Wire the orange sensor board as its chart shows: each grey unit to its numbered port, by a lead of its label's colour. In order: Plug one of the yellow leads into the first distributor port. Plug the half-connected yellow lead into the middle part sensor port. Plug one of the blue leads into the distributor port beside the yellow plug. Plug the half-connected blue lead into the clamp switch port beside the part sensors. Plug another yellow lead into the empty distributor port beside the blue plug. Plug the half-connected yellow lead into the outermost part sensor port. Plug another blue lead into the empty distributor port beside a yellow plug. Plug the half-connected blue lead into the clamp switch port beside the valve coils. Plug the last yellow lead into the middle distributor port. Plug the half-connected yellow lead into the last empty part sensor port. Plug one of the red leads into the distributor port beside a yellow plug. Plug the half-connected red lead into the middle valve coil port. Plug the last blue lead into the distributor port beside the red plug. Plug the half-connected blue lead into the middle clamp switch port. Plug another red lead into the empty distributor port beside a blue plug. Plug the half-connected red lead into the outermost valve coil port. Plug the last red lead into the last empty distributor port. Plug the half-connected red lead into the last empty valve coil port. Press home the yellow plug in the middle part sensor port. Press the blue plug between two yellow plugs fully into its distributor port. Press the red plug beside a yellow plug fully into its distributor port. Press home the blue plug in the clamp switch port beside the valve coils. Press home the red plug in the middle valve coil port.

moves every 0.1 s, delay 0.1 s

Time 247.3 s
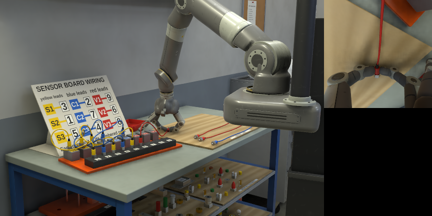C511 R510620721504596526403497525009t500481657i530623658m500513659r470620661e529475647

R500499500t500508497i500492506m500487493r500494504
R499495500t500508497i500492506r500497502
R500490500t500509497i500492505r500499500
R501485499t500506498i500492505m500491496
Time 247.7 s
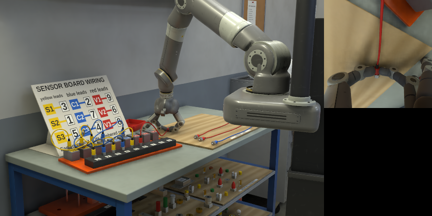C511 R509619721504597526403497525007t500482656i530614665m500512659r470607671e529475647

R501482499i500492505
R500481500t500504499i500492505m500492497r500504497
R499484500t500503499i500492505m500494497
R500489500i500492504
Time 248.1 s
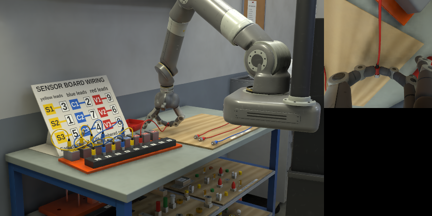C511 R510612721504596526403497525007t500482657i530604672m500512660r470602674e531470645

R500495500
hold
Ri500497501
hold
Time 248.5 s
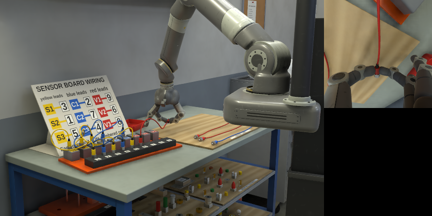C511 R510609721504597526403497525007t500482658i530596676m500512660r470602674e532468644

R499499499499500500500
R496497495495501501500
R492494491491503503500
R488491485485505505500t500504498m500493496
R483487478479507506500t500505497m500491495
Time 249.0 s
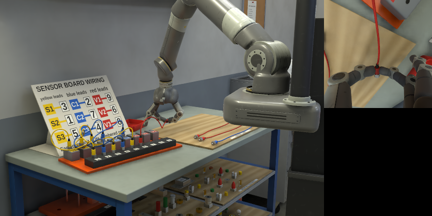C511 R508608719503598519404497528007t500482658i530594676m500512660r470602674e534467645

R477483472473509509500t500506497m500490495
R473481466469510512500t500507496m500489493
R472479464468510514500t500508496m500487493
R472479462467511516500t500509495m500486492
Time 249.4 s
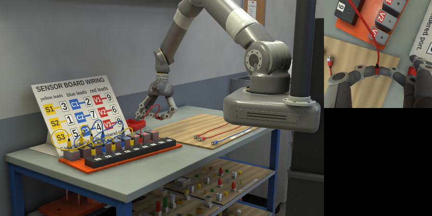C511 R498601706490598483408498540007t500482657i530594676m500512660r470601674e544469654

R472480460468512517500
R473481461470511518500t500509495m500485492
R475486464473510517500
R478493469477510515500
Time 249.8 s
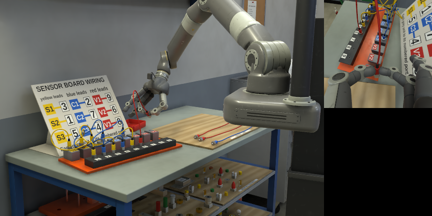C511 R485592688463576446417499555006t500482657i530594676m500511660r470601674e553475664

R483504477483508512500
R489513485489506509500
R495519492494504505500
R498521496t500508496m500488493
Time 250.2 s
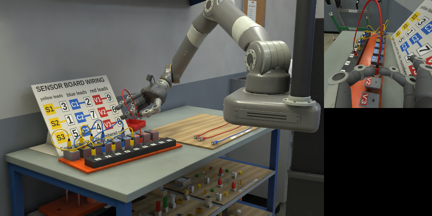C511 R477592677445553435424500565006t500482657i530594676m500511660r470601674e558484671

R500517499499500501500t500507497m500489494r500506496
R500512500t500504498i500499500m500493497
R501508500
R500505500
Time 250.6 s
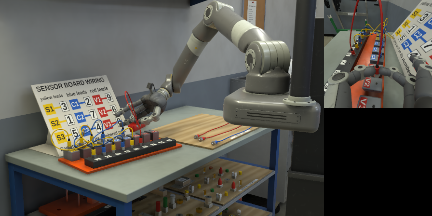C511 R476600677443550434424500565006t500482657i530594676m500512660r470602674e558490674

Ri500501500
R500501500
hold
hold
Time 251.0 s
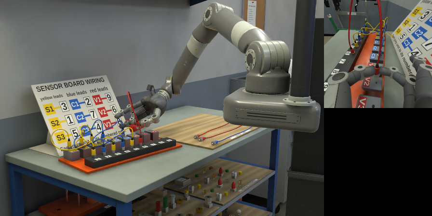C511 R476601677443550434424500565007t500482657i530594676m500512660r470602674e558491674

hold
R503503504
R506507507
R505507505
R501505502
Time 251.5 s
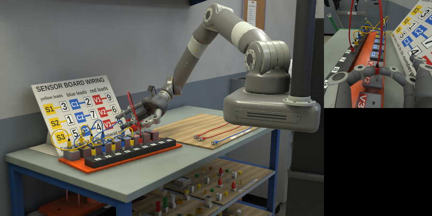C511 R478603678443550434424500565007t500482657i530594676m500512660r470602674e559493675

R500504500
R501504501
R502503503
R504502504t500505498m500492496
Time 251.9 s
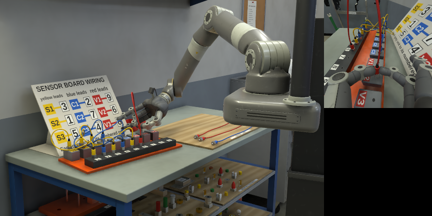C511 R478604679443550434424500565007t500482657i530594676m500512660r470602674e559495676

R504502504t500506497m500490494
R505503504t500507497m500489494
R504504504t500508496m500488493
R504504504t500509496m500486492
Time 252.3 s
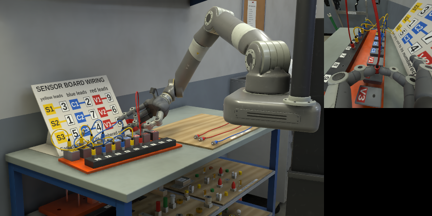C511 R479605680443550434424500565007t500482657i530594676m500512660r470602674e559495676

Rt500510495m500485491
Rt500509495
hold
hold
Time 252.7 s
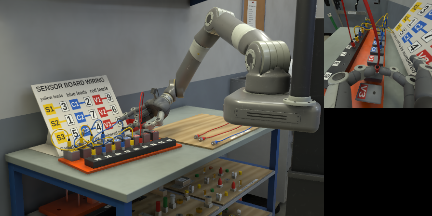C511 R480605681443549434424500565007t500482657i530594676m500512660r470602674e560496677

hold
hold
hold
R500503501
hold
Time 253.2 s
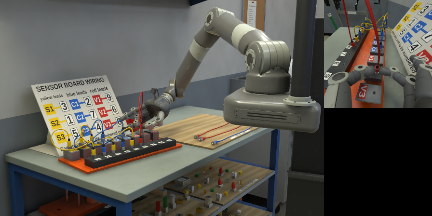C511 R480605681443549434424500565007t500482657i530594676m500512660r470602674e560496677

R499505500
R499507500
R499509500
R499511499
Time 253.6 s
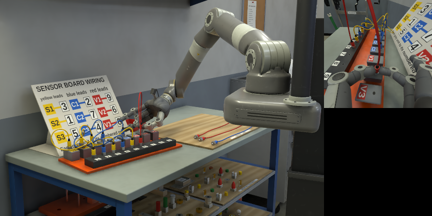C511 R480606681443549434424500565007t500482657i530594676m500512660r470602674e559496677

R499511499
R499512499
R499513499
hold
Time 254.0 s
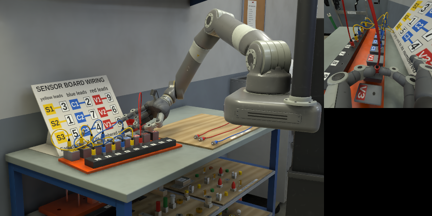C511 R480607681443549434425500566007t500481656i530594676m500512660r470602674e559498677

hold
R500508500
R500504500
R500501500
R500499500
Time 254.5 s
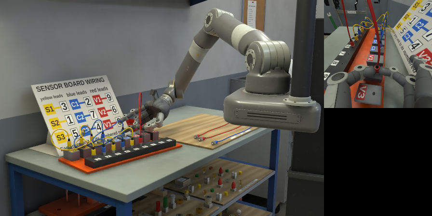C511 R480607681443550434424500565007t500481657i530594676m500511660r470602674e559497677

hold
Rt500508496m500487492
Rt500505498i500499500m500491495
Rt500504499m500493496
Rt500503499m500494497r500504497
Rt500501499i500501500m500498499r500502499
Rt500499500m500501500r500501500
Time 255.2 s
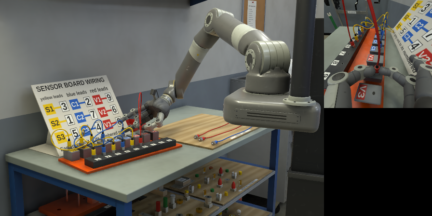C511 R480607681443550434424500565007t500481657i530593677m500512660r470601674e559497677

Rt500498500m500502500
Rt500497500m500503500
Rt500496500m500504500r500499500
Rt500492500i500515492m500509500r500511493
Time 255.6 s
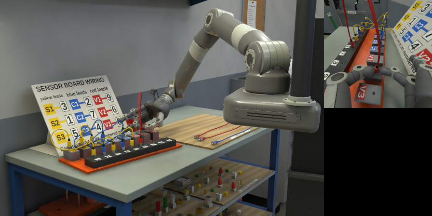C511 R480606681443550434424500565012t500479657i530594676m500514660r470602674e559497677

R500500500t500495500i500520489r500517488
Rt500499500i500523486r500517488
Ri500515489r500512490
R501499501i500510492r500507494
